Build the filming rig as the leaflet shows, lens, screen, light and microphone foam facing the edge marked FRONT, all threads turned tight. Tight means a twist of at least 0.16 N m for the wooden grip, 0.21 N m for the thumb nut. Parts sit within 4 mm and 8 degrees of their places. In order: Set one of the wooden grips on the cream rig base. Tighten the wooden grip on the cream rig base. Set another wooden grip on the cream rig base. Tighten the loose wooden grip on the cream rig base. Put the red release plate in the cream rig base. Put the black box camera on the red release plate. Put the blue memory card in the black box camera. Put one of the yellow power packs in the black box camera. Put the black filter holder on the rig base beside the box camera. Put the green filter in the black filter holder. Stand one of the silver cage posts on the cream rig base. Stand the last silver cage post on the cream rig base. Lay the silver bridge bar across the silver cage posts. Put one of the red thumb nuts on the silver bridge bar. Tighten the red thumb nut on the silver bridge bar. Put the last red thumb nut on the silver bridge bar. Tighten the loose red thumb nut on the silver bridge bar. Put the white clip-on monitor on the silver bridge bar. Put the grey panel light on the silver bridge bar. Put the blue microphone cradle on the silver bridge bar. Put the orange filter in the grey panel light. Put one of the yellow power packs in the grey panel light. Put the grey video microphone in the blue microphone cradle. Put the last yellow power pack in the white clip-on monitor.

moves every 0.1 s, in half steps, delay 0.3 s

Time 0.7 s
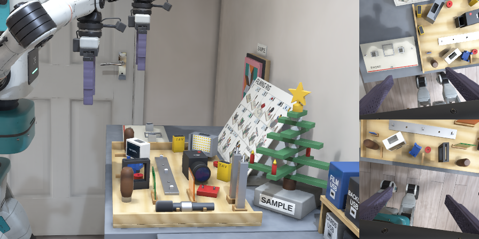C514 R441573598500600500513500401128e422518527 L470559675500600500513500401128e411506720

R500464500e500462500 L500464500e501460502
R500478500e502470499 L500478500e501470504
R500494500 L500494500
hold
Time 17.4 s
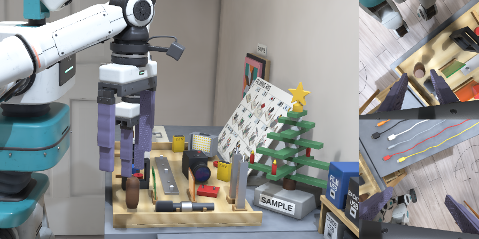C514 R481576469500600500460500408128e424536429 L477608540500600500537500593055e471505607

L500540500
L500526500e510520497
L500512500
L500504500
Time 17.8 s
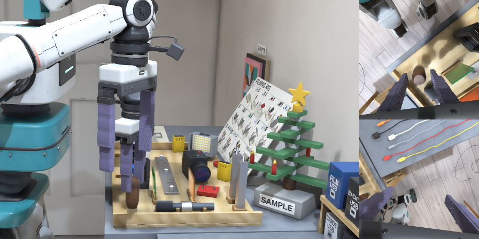C514 R481576469500600500460500408128e424536429 L478619541500600500538500593055e473511604

hold
L500500500500500500463
hold
hold
hold
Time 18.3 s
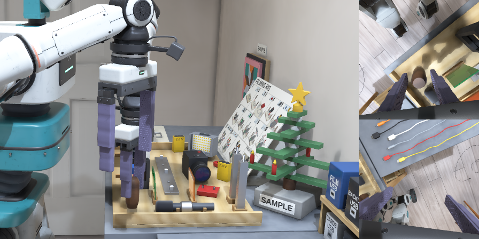C514 R481576469500600500460500408128e424536429 L477621541500600500538500593055e474512604

hold
hold
hold
hold
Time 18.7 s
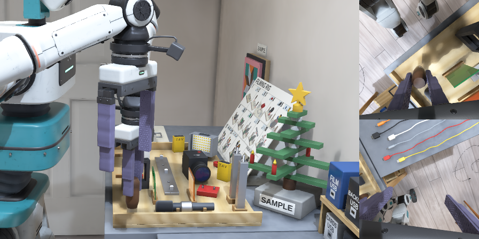C514 R481576469500600500460500408128e424536429 L478621541500600500538500593033e474512604

L501476502500498500500
L501450507500496500500
L503426526500488500500
L506410543500478500500
L510406561501468502500
L510414577501460502500
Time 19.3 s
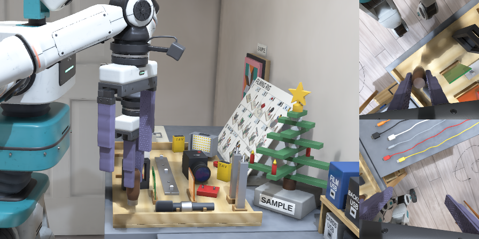C514 R481576469500600500460500408128e424536429 L478613542500600500535500594033e473509606

L512438593501452502500
L514464608501446502500
L515484616501442502500
L516494617503440500500
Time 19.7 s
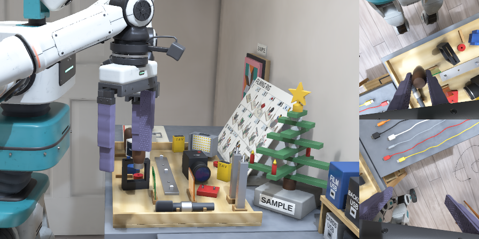C514 R481576469500600500460500408128e424536429 L480594556500600499509501600033e468497622

L516500617503438500500e455484579
L518500616503440500500e454492580
L516502617501440502500e466522596
L517504619501440502500e475554614
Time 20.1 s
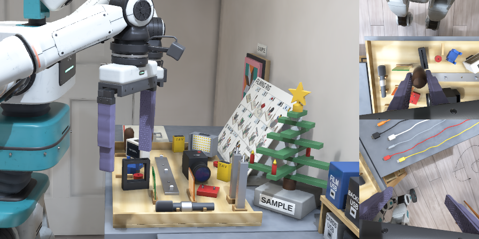C514 R481576469500600500460500408128e424536429 L483591582500600499466501594033e460491643

L517508619503440500500e475576617
L517508619503438500500e469586609
L517508619503438500500e461592599
L517508619503440500500e455586582
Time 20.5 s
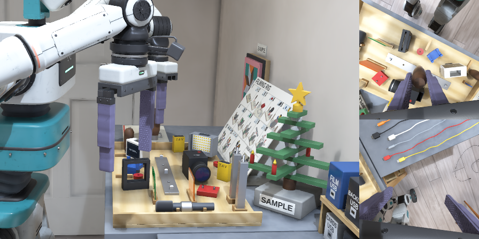C514 R481576469500600500460500408128e424536429 L487591610500600499424501565033e450501672

L519510620503440500500e450576565
L519510620503438500500e447560549
L516512620503438500500e451556538
L517512619503440500500e456556532
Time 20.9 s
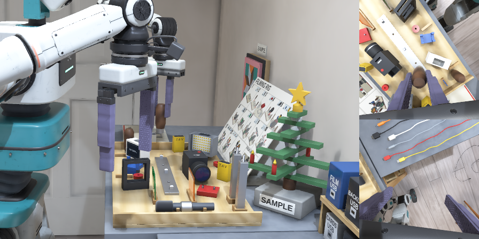C514 R481576469500600500460500408128e424536429 L491593632500600499405500530033e443515688

L517512619503440500500e462542523
L516514620503438500500e468530515
L517518619503440500500e473522511
L516526617503442500500
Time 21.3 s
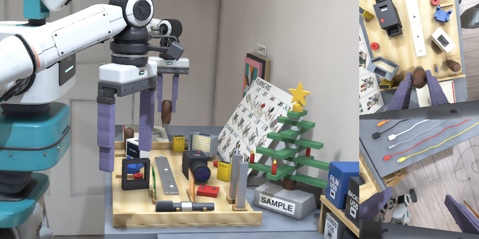C514 R481576469500600500460500408128e424536429 L495595661500600499402500478033e429531698

L515538606503446500500
L512550593503454500500
L511546568503466500500
L506534543503478500500
